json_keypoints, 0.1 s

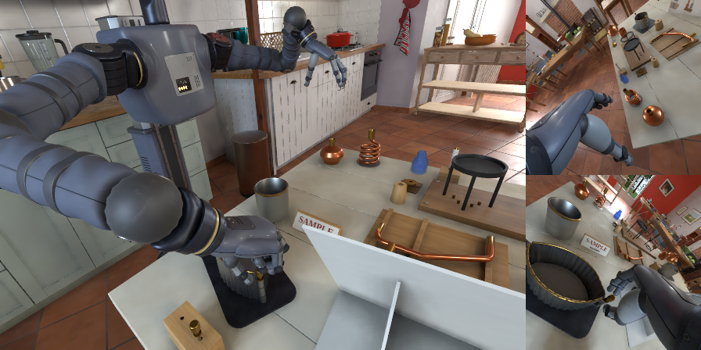R 581 -384 850, 6 7 -100, 49 87 8, 24, tips 15 28 124, 24 66 125, 6 66 125, -10 41 64, -21 39 58. L 473 264 1019, 0 0 -100, -100 0 0, 96, tips 15 12 123, 21 -106 124, 4 -106 125, -12 -107 122, -28 -104 102. Camera 757 -617 1181, -47 74 -48, 87 49 -9
{"right": {"points": [574.3, -391.6, 969.4, 570.3, -402.7, 848.0, 591.7, -364.8, 851.7], "thumb": [15.1, 27.6, 124.4], "index": [23.7, 66.2, 125.4], "middle": [6.2, 66.2, 124.8], "ring": [-9.7, 41.3, 63.7], "little": [-21.4, 38.8, 57.7]}, "left": {"points": [472.8, 264.5, 1138.8, 414.7, 264.4, 1018.8, 530.7, 264.5, 1018.8], "thumb": [15.1, 12.0, 123.1], "index": [21.1, -105.7, 124.2], "middle": [4.0, -106.2, 125.3], "ring": [-12.5, -106.9, 121.5], "little": [-28.1, -104.4, 102.2]}}

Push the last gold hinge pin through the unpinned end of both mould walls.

{"right": {"points": [573.5, -391.8, 976.3, 569.5, -402.9, 854.9, 590.8, -365.1, 858.5], "thumb": [15.3, 27.7, 124.4], "index": [24.1, 66.8, 125.4], "middle": [6.2, 66.9, 124.8], "ring": [-9.7, 41.3, 65.7], "little": [-20.5, 38.8, 58.9]}, "left": {"points": [472.7, 264.6, 1138.7, 414.7, 264.5, 1018.7, 530.7, 264.7, 1018.7]}}
